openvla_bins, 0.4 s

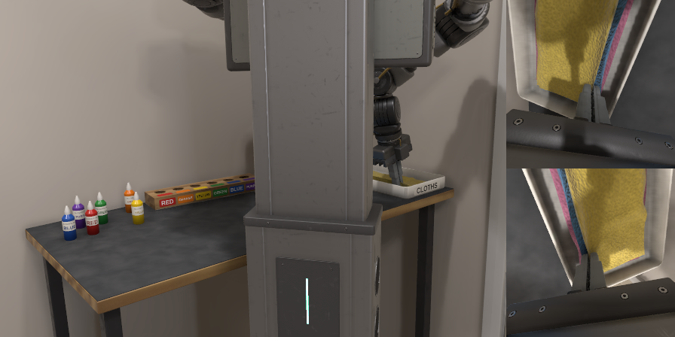R 396 35 1478, 27 88 38, 76 -44 48, 2. L 294 7 1617, 27 89 38, -76 44 -48, 2. Base. Camera 425, -4 -97 -23

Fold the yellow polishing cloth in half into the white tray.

127 131 128 127 128 129 1 127 130 128 127 128 129 0 128 128 128
